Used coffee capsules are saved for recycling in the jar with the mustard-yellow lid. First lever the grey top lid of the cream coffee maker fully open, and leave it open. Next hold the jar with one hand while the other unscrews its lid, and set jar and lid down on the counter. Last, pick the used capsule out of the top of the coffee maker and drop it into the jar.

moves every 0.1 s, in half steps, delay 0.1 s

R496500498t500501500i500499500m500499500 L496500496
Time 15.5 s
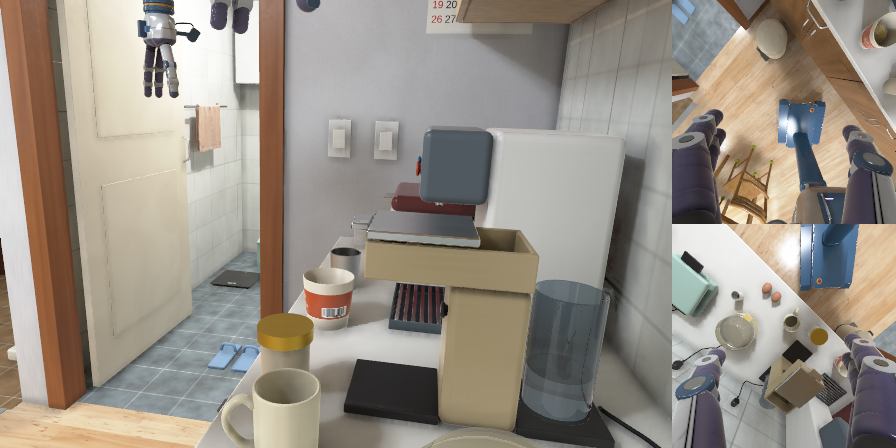C513 R481479369496600496443501582126t500425646i512574647m488574647e407443339 L407495519500600500557500418126t500575645i512426647m488426647e335439470

R494500504498504500500t500512500i500488500m500488500 L496496498
R495508516496510496500
R494522542491520488500t500510499i500490499m500490499
R493536570487530477500t500502500i500501500m500501500
R492552590485536469500t500505502i500495501m500495501
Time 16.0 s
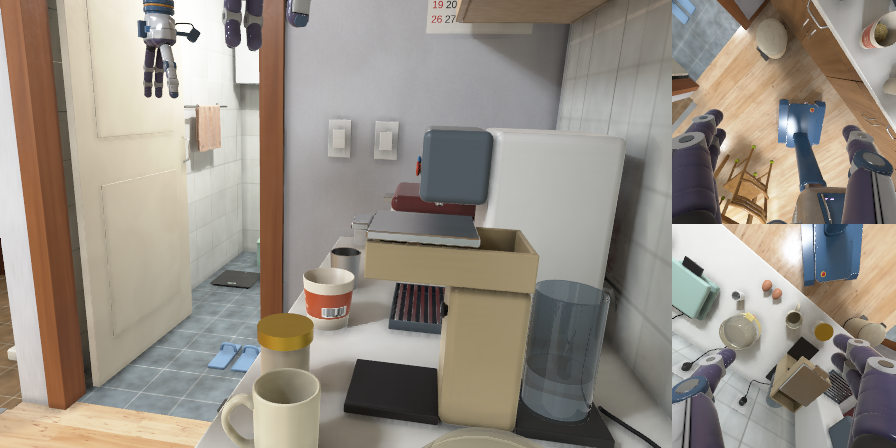C513 R481483378503599490455511589107t500438646i512561647m488561647e403440345 L407495518500600500557500418126t500575645i512426647m488426647e335439470

R493566600488542461500t500499500i500497500m500497500
R498578598492542458500t500501499 L494498498
R504590586498536458500t500502499i500499499
R513604571506532458500t500510501i500493501m500493501
R520608551514526465500t500501500i500500499m500500499
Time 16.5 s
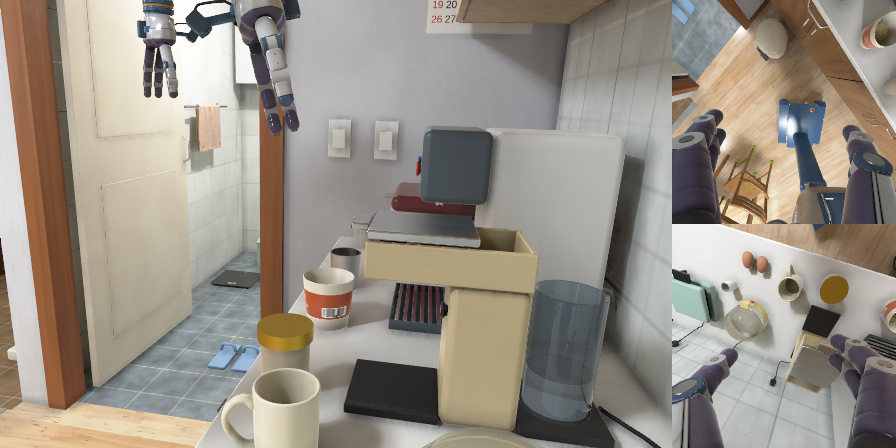C513 R483506402533591476497527596098t500442646i512557647m488557647e394436368 L406495519500600500557500418126t500575645i512426647m488426647e335439470

R525620533519522469500t500507501i500493501m500493501
R525622517523516475500t500497499i500503499m500503499
R524614505525512481500
R520604499525510487500
R514582495520506493500
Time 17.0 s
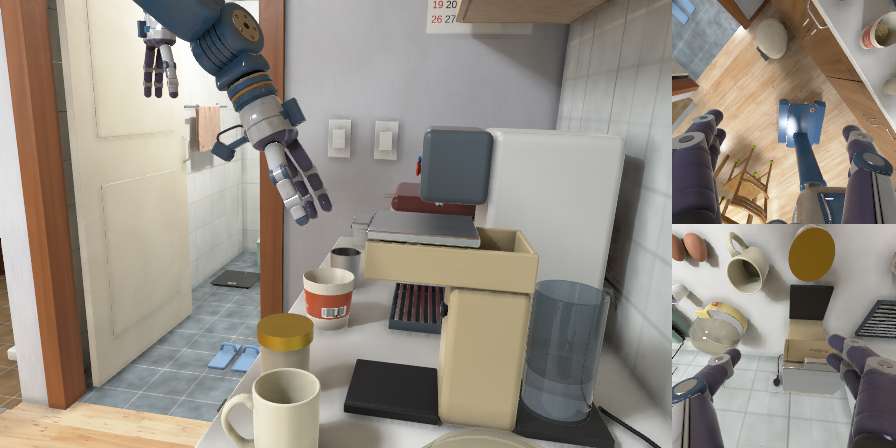C513 R491537408548587486516507598098t500442646i512557646m488557647e403440374 L407495519500600500557500418126t500575645i512426647m488426647e335439470

R506552492514504497500i500501500
R502526494508502498500
hold
R496500496
hold
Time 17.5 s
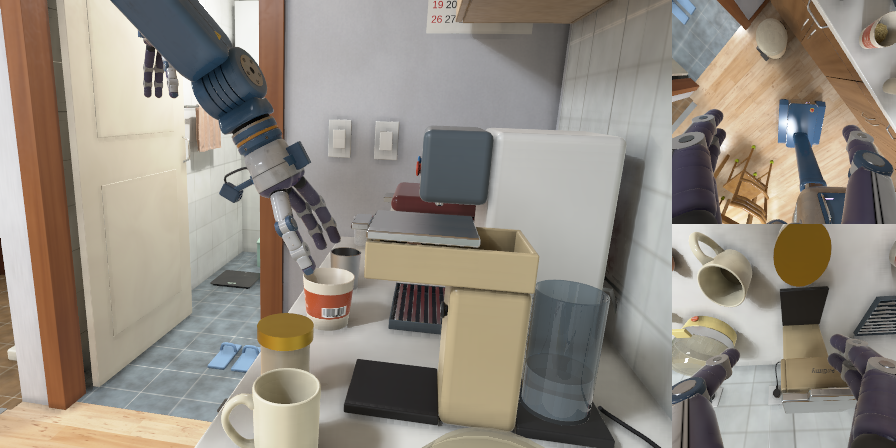C513 R492545408549587491518500598099t500441646i512558646m488558646e408442372 L406495519500600500557500418126t500575645i512426647m488426647e335439470

hold
hold
hold
R496496492
hold
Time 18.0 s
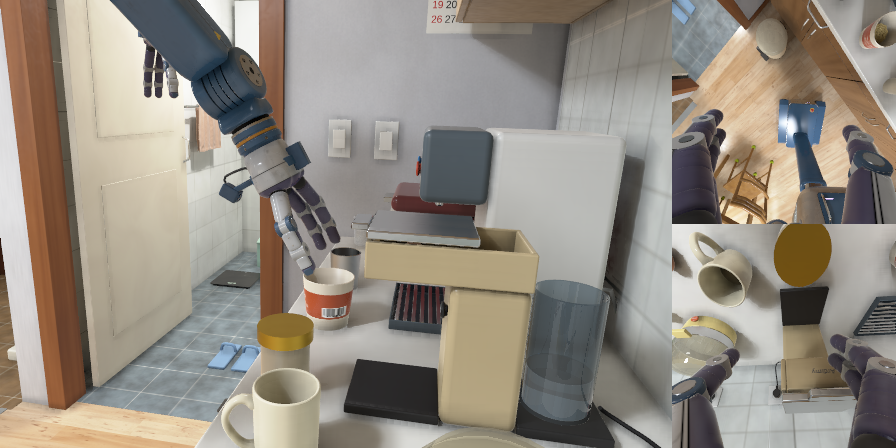C513 R492545408549587491518500598099t500441646i512558646m488558646e408442372 L407495519500600500557500418126t500575645i512426647m488426647e335439470

hold
hold
hold
R502500494
R510504492
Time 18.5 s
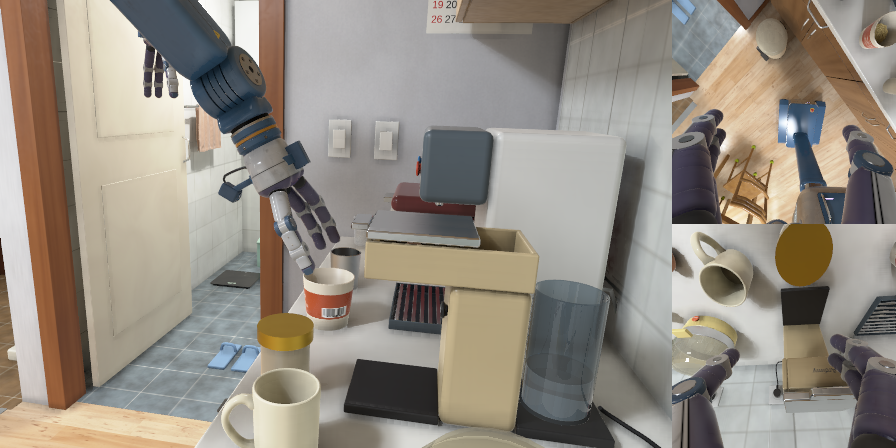C513 R493545407549587491518500598099t500441646i512558646m488558646e409442371 L406495519500600500557500418126t500575645i512426647m488426647e335439470

R522506491500502498500
R529504489
R524488491500500496500
R516468493498500496500
R508446492498500494500
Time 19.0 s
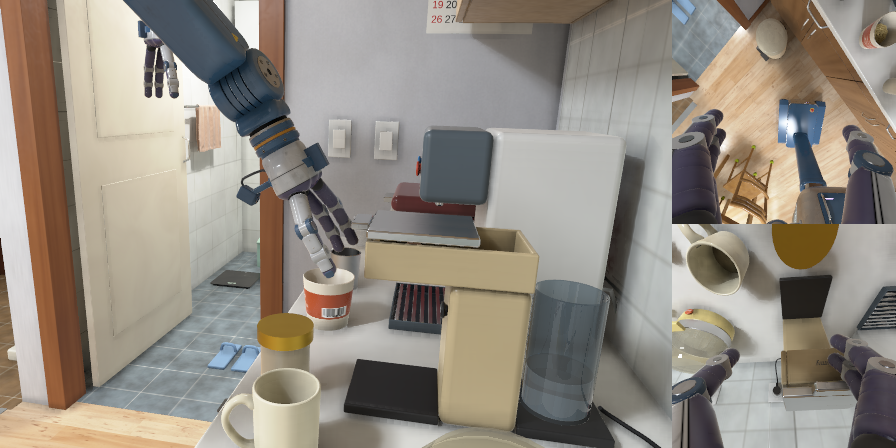C513 R500543406550586491518500598099t500441646i512558646m488558646e413444369 L407495519500600500557500418126t500575645i512426647m488426647e335439470

R504432494498500494500
R512420493498502492500
R522416491500502492500
R531418489500502492500m500500501
R539420488498502492500
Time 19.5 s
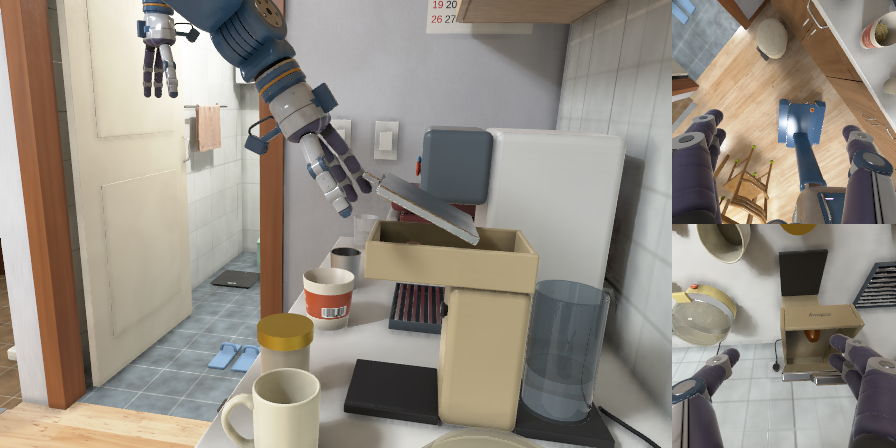C513 R504522405556582490518499598100t500441646i512558646m488559646e407440364 L406495519500600500557500418126t500575645i512426647m488426647e335439470

R547424486496502492500
R555430486498502492500
R561440485498500490500m500499500
R569448481498500490500
R571460481498502490500
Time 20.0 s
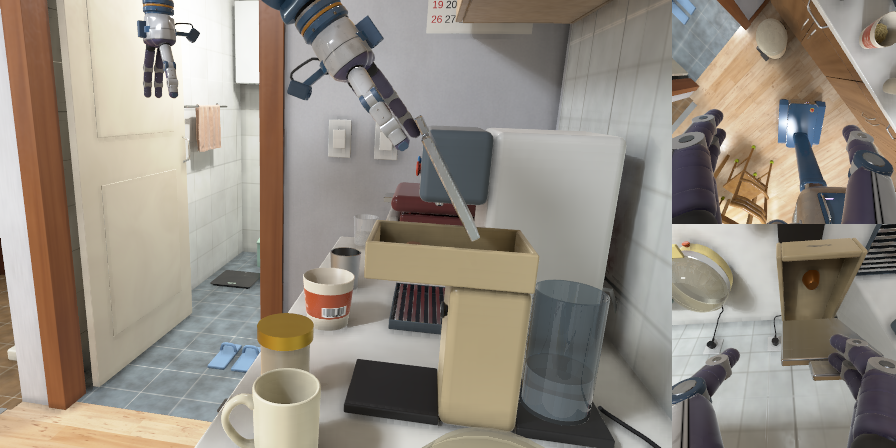C513 R521505402562578489518500598100t500441646i512558646m488558647e412443363 L406495519500600500557500418126t500575645i512426647m488426647e335439470

R571468481498502490500
R565480481496500490500
R557490483498500490500
R545496484498500492500
R531498487498500494500
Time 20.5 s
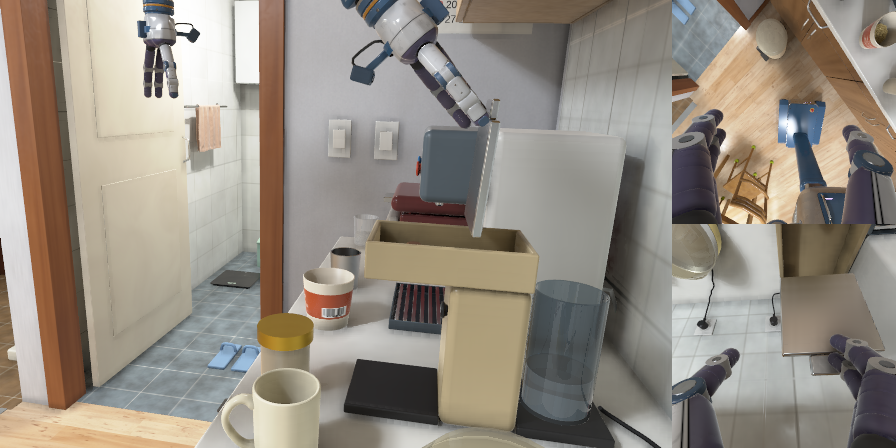C513 R539500398567573487518500598099t500441646i512558646m488558647e423451366 L407495519500600500557500418126t500575645i512426647m488426647e335439470

R518500491
R508500492500502496500
hold
R494498494
hold
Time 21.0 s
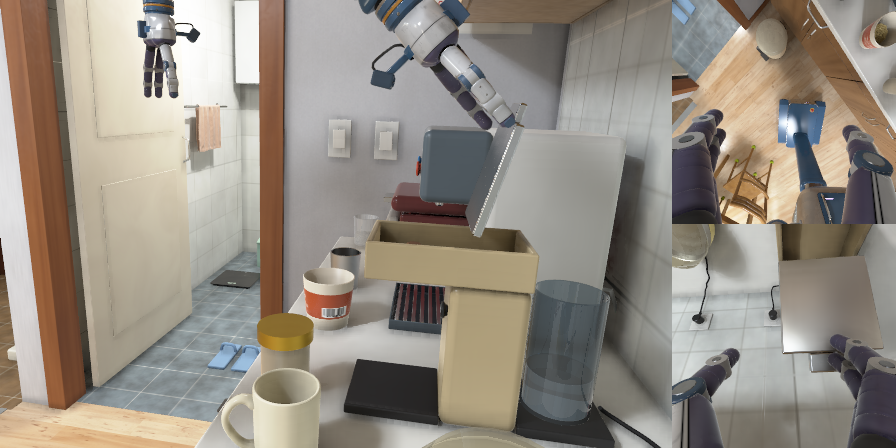C513 R543500398568572487519500598099t500441646i512558646m488558647e425453367 L407495519500600500557500418126t500575645i512426647m488426647e335439470

hold
hold
hold
R492498496500500500500
hold
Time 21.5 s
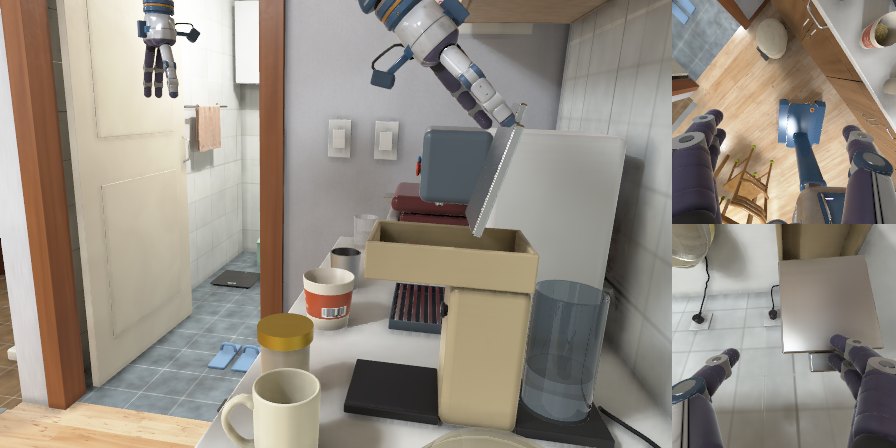C513 R543500398568572487519500598099t500441646i512558646m488558647e425453367 L407495519500600500557500418126t500575645i512426647m488426647e335439470

hold
hold
R486492497 Lt500488500i500512500m500512500
R474484499502502500500
R452482500508510502500 Lt500489500i500511500m500511500
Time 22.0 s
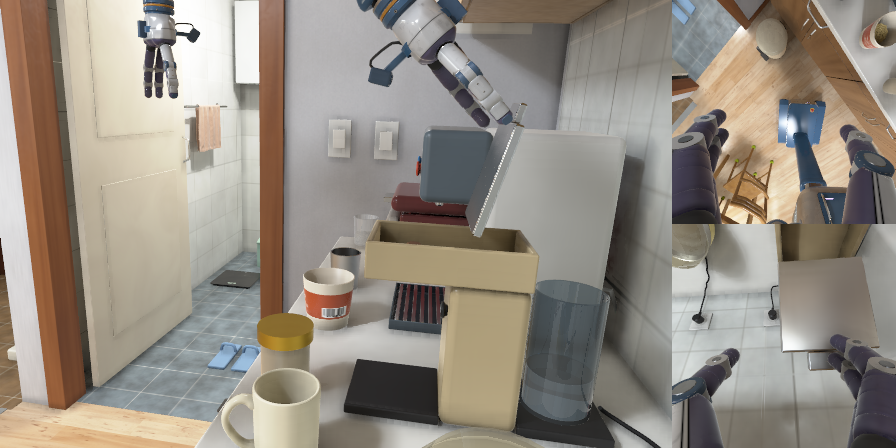C513 R541498398568572487519499598099t500441646i512558646m488558647e423451366 L407495519500600500557500418113t500566646i512436647m488436647e335439470

R432490503518518503500 L494500496t500493499i500510499m500510499
R416512506532532505500 L496508492494498498500t500494500i500504500m500504500
R404536506542544510500 L503520486486496495500t500494500i500504500m500504500
R402554508547554514500 L511540478472492495500t500499500i500502500m500502500
R401566510551562516500 L517562471458488492500t500494502i500511501m500511501
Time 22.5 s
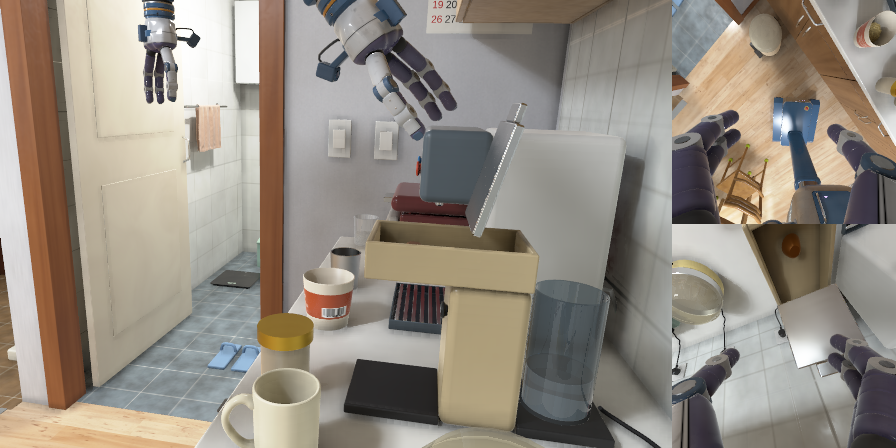C513 R519504401560579490550473582099t500441646i512558646m488558647e411443362 L408500516502599489559489420096t500557646i512444647m488444647e336440473

R405574512551568518500 L522580465446480490500t500499500i500503500m500503500
R409576514551572518500 L526590459440474491500t500498500
R415578514549578520500 L526598453440466493500t500491500i500506500m500506500
R419580514547584522500 L528602449438456495500t500499499i500499500m500499500
R429584517543590522500 L530606447438448499500
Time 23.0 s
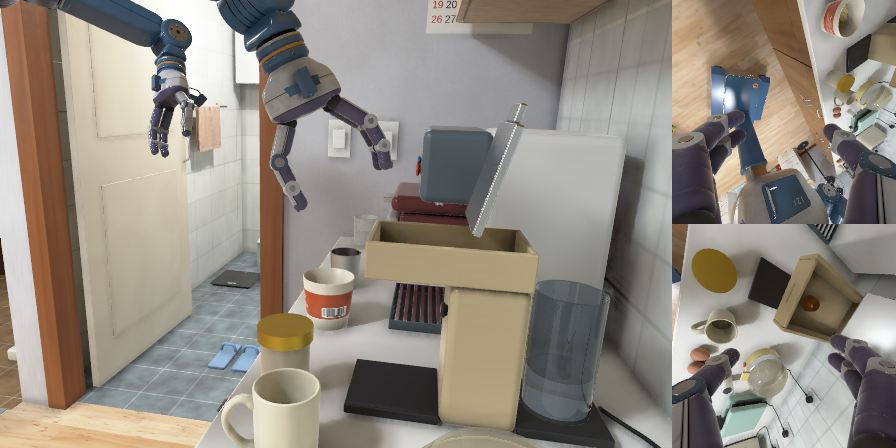C513 R495526406540591495591461513099t500441646i512558646m488558647e406440362 L417525503519579442575450457082t500550646i512451647m488451647e340449489

R441582519539592524500 L528606447442444503500
R455582520533594524500 L529608445446438510500
R465582520529596523500 L528606445451434516500
R473584523525600523500 L531608439453428522500
R483578521519596523500 L531602441457428526500
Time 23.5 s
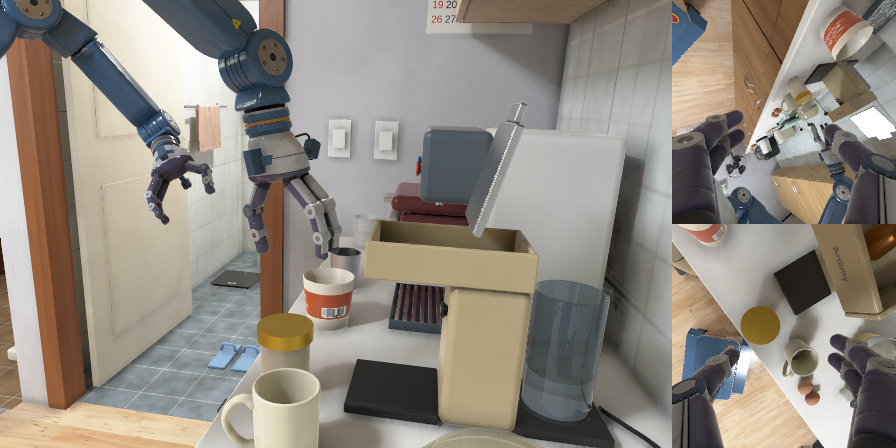C513 R483549413516599497566487426099t500441646i512558646m488558647e414445372 L426553488551550430585456530089t500554645i512448647m488448647e348461498

R489570520513588521500 L527596445463432528500
R491560518509576516500 L520582453471442529500
R493540512506554510500 L512556466481460521500
R496524506504534506500 L505534478489474514500
R496508500502514502500 L501514488496488506500
